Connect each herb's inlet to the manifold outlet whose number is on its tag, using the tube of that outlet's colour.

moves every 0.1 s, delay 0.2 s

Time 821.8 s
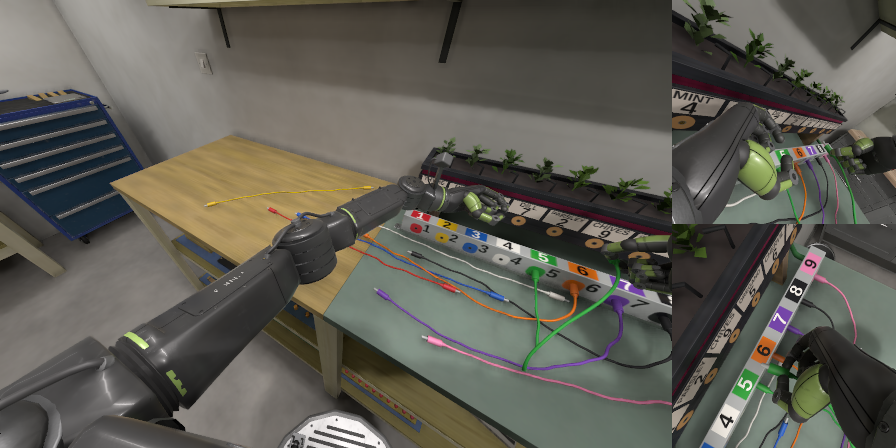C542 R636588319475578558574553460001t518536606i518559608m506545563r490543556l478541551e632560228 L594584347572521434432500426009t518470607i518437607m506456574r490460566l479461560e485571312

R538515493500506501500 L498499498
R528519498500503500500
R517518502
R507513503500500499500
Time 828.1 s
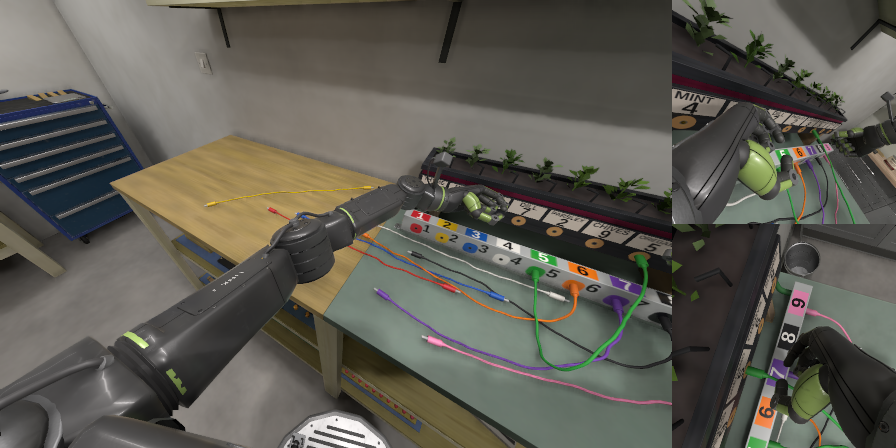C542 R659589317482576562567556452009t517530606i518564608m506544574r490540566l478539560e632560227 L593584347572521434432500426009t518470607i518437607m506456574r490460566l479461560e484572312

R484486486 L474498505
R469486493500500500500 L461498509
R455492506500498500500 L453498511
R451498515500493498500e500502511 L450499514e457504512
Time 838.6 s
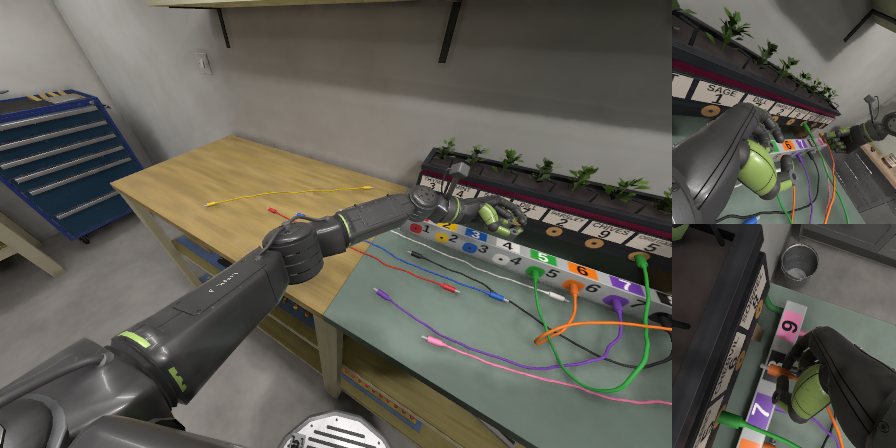C542 R671599308478578559568556452002t518535606i518558608m506545563r490543556l478542551e632559222 L598584336572521434432500426009t518470607i518437607m506456574r490460566l479461560e479575314

hold
hold
R498498500 L498499499
R496498500 L496498500
hold
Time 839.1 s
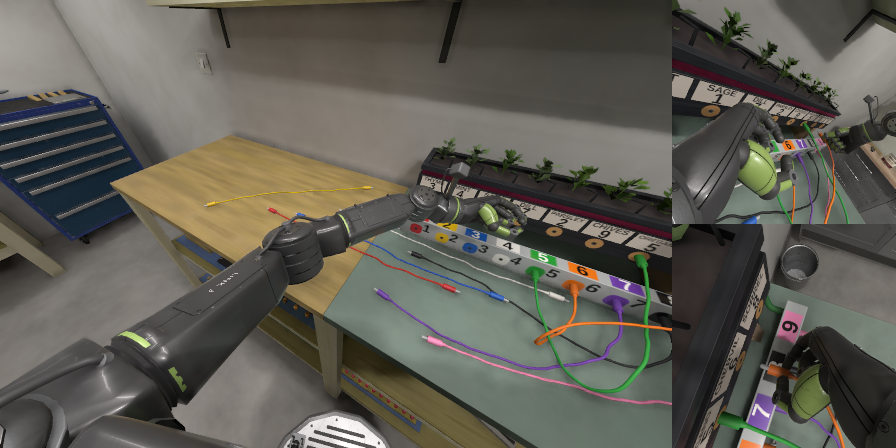C542 R671598308478578559568556452002t518535606i518558608m506545563r490543556l478542551e632559222 L598584336572521434432500426009t518470607i518437607m506456574r490460566l479461560e479575314

hold
R499498499
L499499498
R500498502500501500500
R503497507500502500500
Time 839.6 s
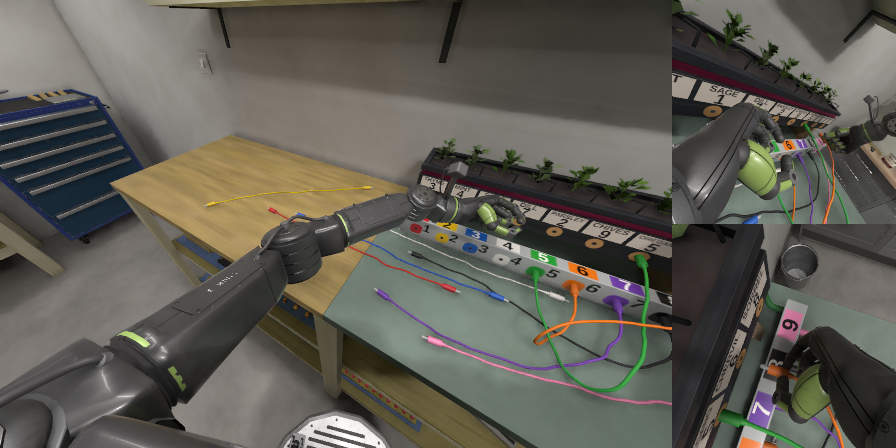C542 R670598308478578559568556452002t518535606i518558608m506545563r490543556l478542551e632559222 L597584337572521434432500426009t518470607i518437607m506456574r490460566l479461560e479575314

R505497511500503500500
R505498511500503500500
R504498509500502500500
R503498505
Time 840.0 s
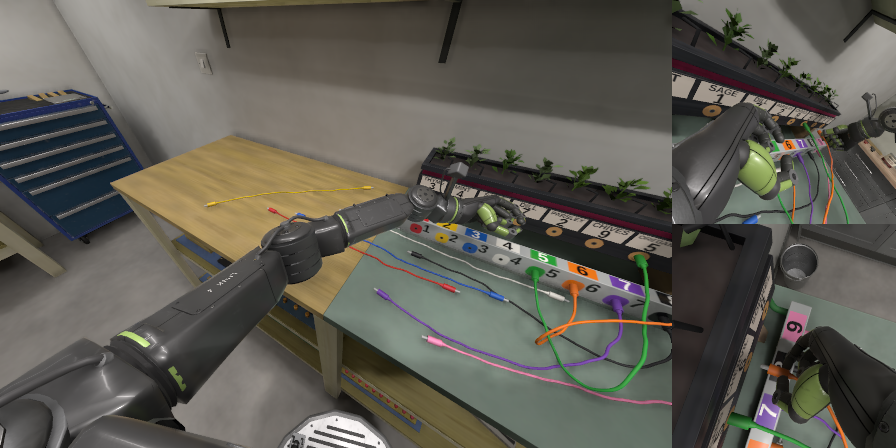C542 R672598312480578560566556450002t518535606i518558608m506545563r490543556l478542551e632561228 L597584337572521434432500426009t518470607i518437607m506456574r490460566l479461560e479575314

R502498503
R501498503
R501498503
Ri501494497
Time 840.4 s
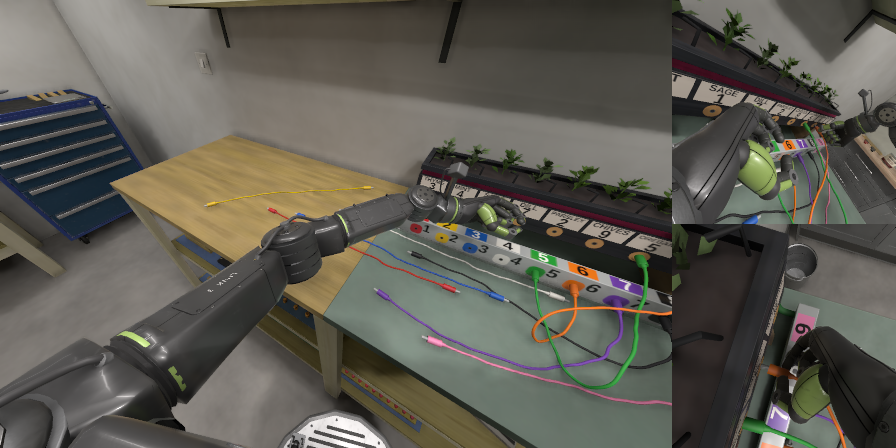C542 R674598315480578560565556449002t517535606i518558608m506545563r490543556l478542551e632562231 L597584336572521434432500426009t518470607i518437607m506456574r490460566l479461560e479575314

Rt501507497i501493496
Rt502508496i502492495
Rt502509496i502491495
Rt503514493i503486492m500500501r500500501l500500501
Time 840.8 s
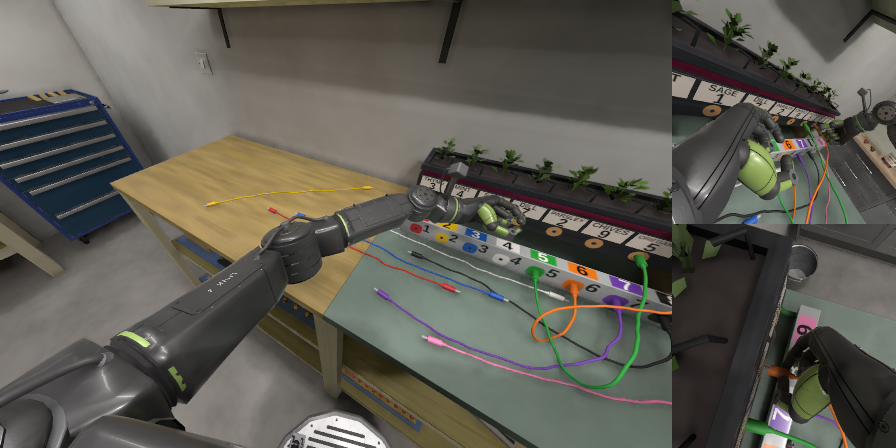C542 R675598315480578560565556449002t517535606i518558608m506545563r490543556l478542551e632562232 L597584337572521434432500426009t518470607i518437607m506456574r490460566l479461560e479575314

Rt503522486i504479485
R499499502t504526483i505477482
R500499504501500499500i506476482
R501498506m500500499r500500499l501500499
